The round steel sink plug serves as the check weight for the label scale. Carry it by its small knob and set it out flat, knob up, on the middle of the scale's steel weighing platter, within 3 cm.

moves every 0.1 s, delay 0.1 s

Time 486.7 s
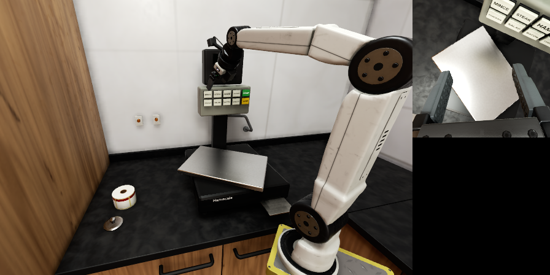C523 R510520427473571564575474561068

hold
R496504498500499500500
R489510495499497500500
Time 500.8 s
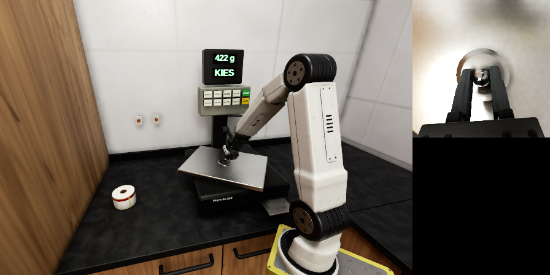C523 R522606438476583550590500543019

hold
hold
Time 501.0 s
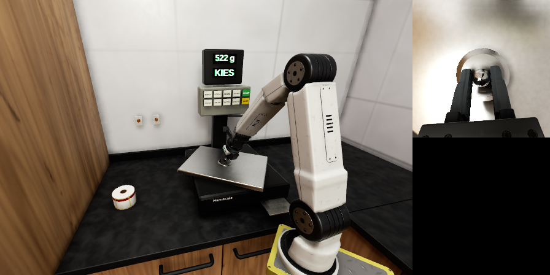C523 R523606438476583550590500543032

hold
R500495498500499500507
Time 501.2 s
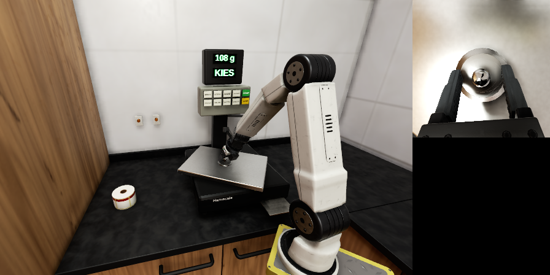C523 R523606438476583550590500543044

R501487496
R504478491499498499516
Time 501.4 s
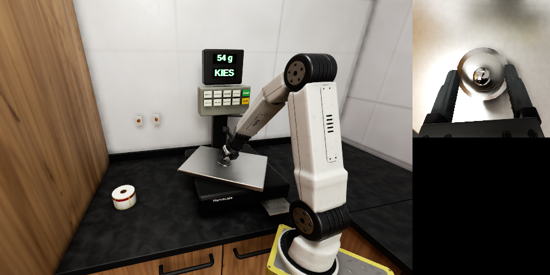C523 R523605438475583550590500544051

R508469484498497499500
R511466478498497499500
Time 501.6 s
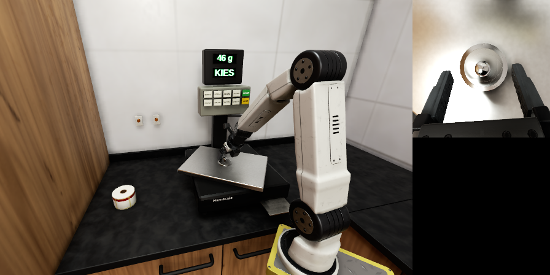C523 R524600435475584549589500546067

R513468474498498499500
R512474475498499499500
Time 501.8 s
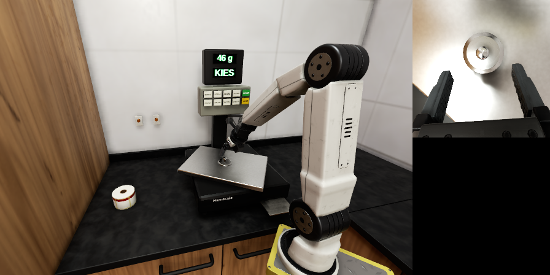C523 R526592430475584547588500547067

R509481481498499499500
R505489489
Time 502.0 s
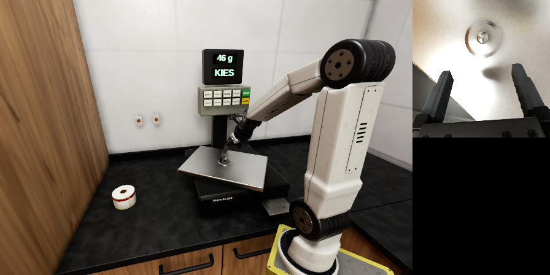C523 R529587425475585546588500548067

R502496495
hold
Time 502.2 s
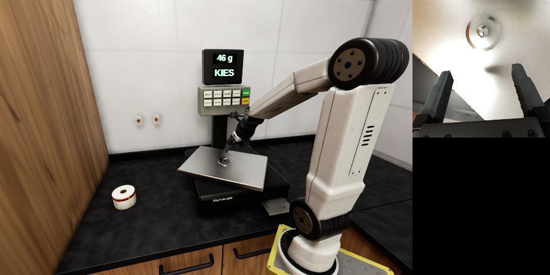C523 R529585423475586545588500548067

hold
hold
